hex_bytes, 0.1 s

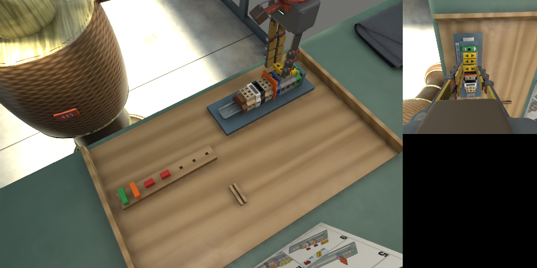R 163 522 489, 2 100 -3, 51 -4 -86, 35. Camera 644, -4 87 50, 100 5 0

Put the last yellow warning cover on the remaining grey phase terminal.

80280081D800800800D06
